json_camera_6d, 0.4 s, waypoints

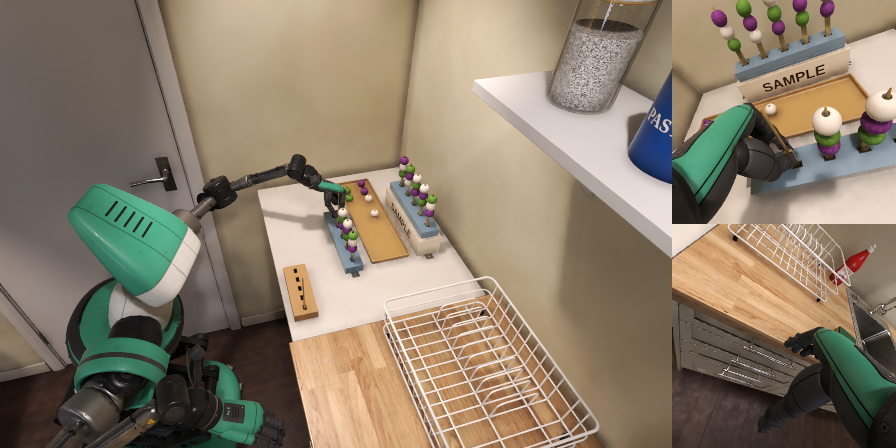R -175 425 863, 0 74 67, 100 -5 7, 96, tips 15 -12 123, 21 106 124, 4 106 125, -13 107 122, -28 104 102. L 8 -35 1432, 16 89 43, -90 31 -30, 0, tips 15 -37 124, 17 -52 126, 6 -45 63, -10 -42 57, -22 -41 52. Base. Camera 988, 0 -74 -67
{"right": {"position": [-0.175, 0.425, 0.863], "rotation": [-0.085, -0.669, 0.738, 0.996, -0.054, 0.066], "gripper": 0.096, "thumb": [0.015, -0.012, 0.123], "index": [0.021, 0.106, 0.124], "middle": [0.004, 0.106, 0.125], "ring": [-0.013, 0.107, 0.122], "little": [-0.028, 0.104, 0.102]}, "left": {"position": [0.008, -0.035, 1.432], "rotation": [0.400, 0.335, -0.853, -0.902, 0.310, -0.301], "gripper": 0.000, "thumb": [0.015, -0.037, 0.124], "index": [0.017, -0.052, 0.126], "middle": [0.006, -0.045, 0.063], "ring": [-0.010, -0.042, 0.057], "little": [-0.022, -0.041, 0.052]}, "base": [0.000, 0.000, 0.000]}

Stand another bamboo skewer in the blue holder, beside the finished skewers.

{"right": {"position": [-0.175, 0.425, 0.863], "rotation": [-0.085, -0.669, 0.738, 0.996, -0.053, 0.066], "gripper": 0.096, "thumb": [0.015, -0.012, 0.123], "index": [0.021, 0.106, 0.124], "middle": [0.004, 0.106, 0.125], "ring": [-0.013, 0.107, 0.122], "little": [-0.028, 0.104, 0.102]}, "left": {"position": [0.007, -0.028, 1.439], "rotation": [0.400, 0.335, -0.853, -0.902, 0.310, -0.301], "gripper": 0.000, "thumb": [0.017, -0.045, 0.122], "index": [0.018, -0.044, 0.123], "middle": [0.006, -0.045, 0.063], "ring": [-0.011, -0.043, 0.056], "little": [-0.022, -0.041, 0.051]}, "base": [0.000, 0.000, 0.000]}
